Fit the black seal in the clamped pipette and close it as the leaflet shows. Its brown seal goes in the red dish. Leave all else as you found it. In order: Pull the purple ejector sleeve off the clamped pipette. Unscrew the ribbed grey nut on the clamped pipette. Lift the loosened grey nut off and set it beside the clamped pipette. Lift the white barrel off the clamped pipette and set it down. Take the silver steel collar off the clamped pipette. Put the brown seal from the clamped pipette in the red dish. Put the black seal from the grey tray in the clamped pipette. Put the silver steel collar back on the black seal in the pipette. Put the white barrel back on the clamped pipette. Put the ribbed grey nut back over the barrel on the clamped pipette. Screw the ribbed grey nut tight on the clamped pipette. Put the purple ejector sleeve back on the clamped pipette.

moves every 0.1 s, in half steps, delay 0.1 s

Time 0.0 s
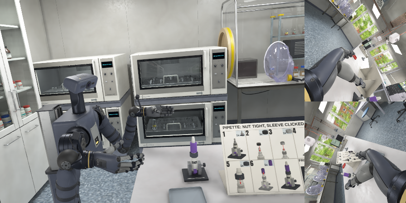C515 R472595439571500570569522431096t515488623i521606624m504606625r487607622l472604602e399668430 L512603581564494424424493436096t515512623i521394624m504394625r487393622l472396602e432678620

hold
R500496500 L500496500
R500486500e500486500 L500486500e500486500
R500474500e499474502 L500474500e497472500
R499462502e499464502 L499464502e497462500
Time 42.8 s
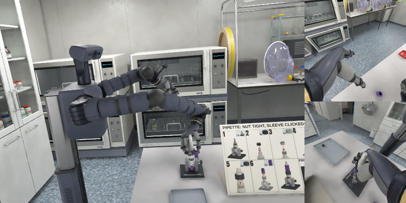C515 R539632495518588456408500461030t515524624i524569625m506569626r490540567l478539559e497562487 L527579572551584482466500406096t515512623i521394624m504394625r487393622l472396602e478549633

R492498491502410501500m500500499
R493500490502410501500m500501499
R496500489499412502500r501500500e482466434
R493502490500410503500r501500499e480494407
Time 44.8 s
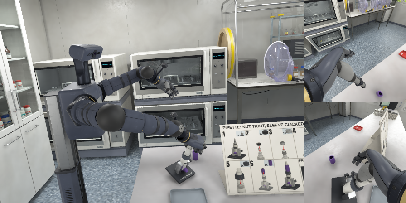C515 R539630495493589546599500514028t508526624i524569625m506569625r490540566l479539559e462557420 L526579572551584482466500406096t515512623i521394624m504394625r487393622l472396602e478549633

R500514490502476501500t492492499
Rt495493500
R497514490502498501500t497495500
Rt499496500
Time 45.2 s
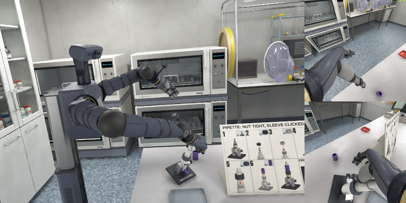C515 R540630495487589544596500528033t507521624i524569625m506569625r490540566l479539559e462562420 L526579572551584482466500406096t515512623i521394624m504394625r487393622l472396602e478549633

Rt500497500
Rt501495500i500502500m500502500
R498514493502508501500t502487500i500509500m500509500
R496512495502518501500t502486500e492504494
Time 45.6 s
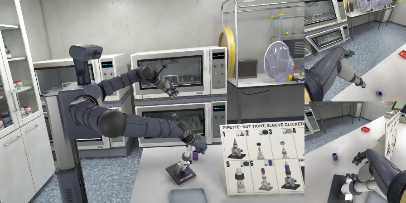C515 R540631494488589544596500527035t510521624i524570625m506571625r490540566l479539559e462562420 L526579572551584482466500406096t515512623i521394624m504394625r487393622l472396602e478549633

R496512495502526501500t502487499e492496494
R498508493503534502500e496482499
R496504495504536501500t500497499e496490499
R495504496502538501500t499500500
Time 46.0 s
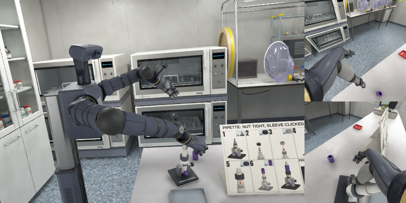C515 R539632495498589546600500504055t515508624i524578625m506578625r490540566l479539559e461560420 L527579572551584482466500406096t515512623i521394624m504394625r487393622l472396602e478549633

R495504494502548501500t499502500
R495504494501562498500t499503500
R495502494501570498500t499502500
R495502496501580498500t499502500e545514534
